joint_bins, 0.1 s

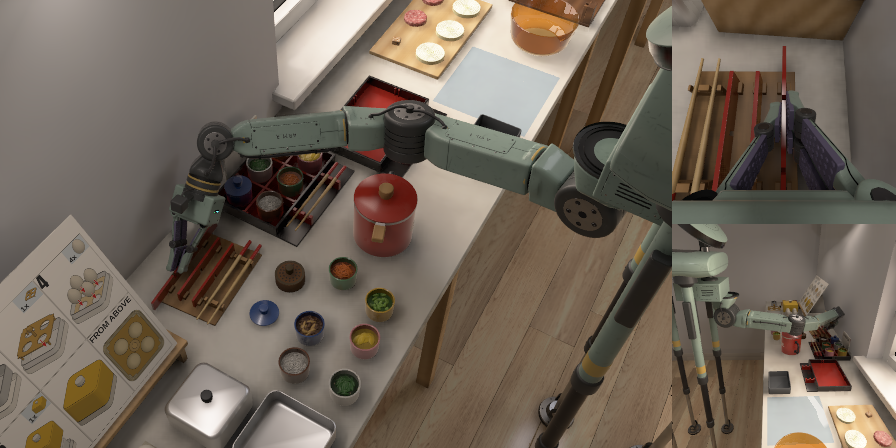R joints 6 81 -81 48 -64 67 -63, 857 381 35, -8 69 -72, 99 11 0, 4. Torso joints 604. Base. Camera 158 936 1247, 32 -52 -79, -84 -54 1

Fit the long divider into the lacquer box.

129 130 129 129 128 129 130 0 128 128 128 128
